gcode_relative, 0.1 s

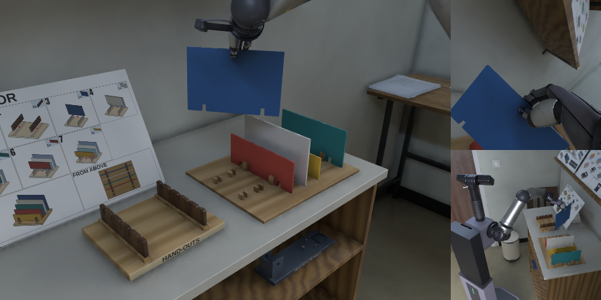R 541 -378 317, 16 -38 -91, -7 -92 38, 0, tips 16 44 99, 20 56 106, 6 55 106, -8 34 55. Base. Camera 506 524 524, 5 -90 -44, -100 -6 0

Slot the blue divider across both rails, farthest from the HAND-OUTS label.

G91 G1 X15.8 Y15.6 Z-4.1 A-0.2 B0.1 C4.3 S0.0
